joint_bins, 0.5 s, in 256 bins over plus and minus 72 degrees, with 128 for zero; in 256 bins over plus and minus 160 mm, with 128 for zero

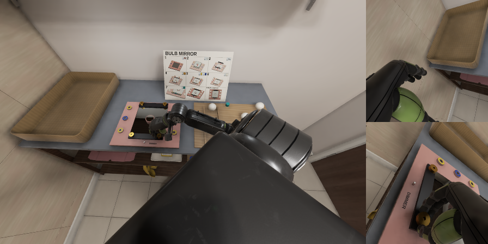R joints 1 36 -18 123 37 -70 -1, 389 -178 43, 2 1 -100, 82 58 2, 17, tips 14 30 124, 24 64 126, 5 61 125, -9 40 58, -21 40 53. L joints 114 62 -73 111 86 -97 48, 442 273 450, 0 0 -100, -100 0 0, 96, tips 15 12 123, 21 -106 124, 4 -106 125, -13 -107 122, -28 -104 102. Torso joints 461. Base. Head -44 55. Camera 74 -50 619, 41 -40 -82, -69 -72 0

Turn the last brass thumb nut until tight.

135 135 124 121 148 130 107 59 123 104 136 130 143 132 128 140 132 128 128 129 128 128 129 128 128 128 128 128 128 128 255 128 128 128 128 128 128 128 128 128 128 128 128 128 128 128 128 128 128 128 128 128
